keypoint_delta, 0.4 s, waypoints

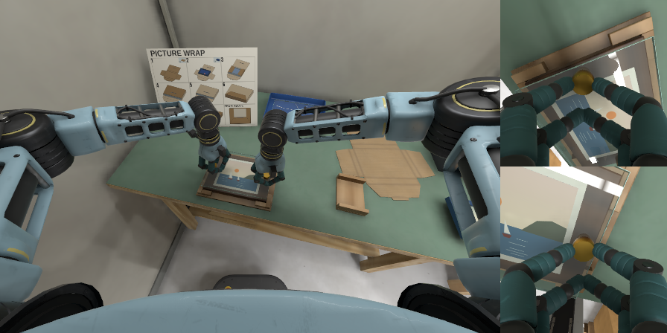R 57 517 310, 0 100 0, 99 0 11, 16, tips 19 -16 130, 19 16 131, -19 5 126, -19 -5 126. L -113 517 360, 0 100 0, 58 0 81, 16, tips 18 15 130, 19 -17 130, -19 -4 126, -19 5 126. Base. Head 0 55. Camera 582, 0 82 57, 100 0 0

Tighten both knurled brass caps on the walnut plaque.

R504500501491500490509500509t500492500i500508500m500509502r500491502 L502499503499500514502500488t500508500i500492500m500490502r500509502 B500500500 E500499
